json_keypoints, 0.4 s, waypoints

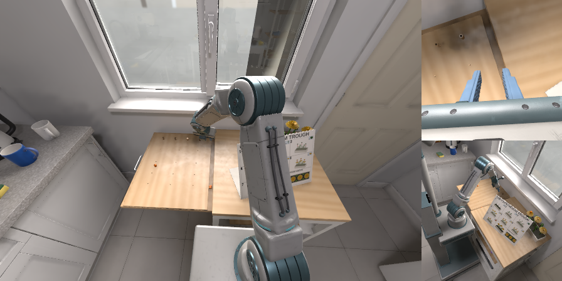R 614 205 163, 44 -9 -89, -22 -97 -1, 34. Base. Head 3 46. Camera 4 154 768, 70 3 -72, 5 -100 0
{"arm": {"points": [560.6, 215.9, 270.0, 619.9, 230.9, 163.3, 607.9, 178.3, 162.9]}, "base": [0.0, 0.0, 0.000], "head": [0.049, 0.798]}

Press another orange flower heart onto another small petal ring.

{"arm": {"points": [514.9, 220.8, 250.7, 565.7, 216.5, 138.8, 532.6, 173.8, 138.4]}}
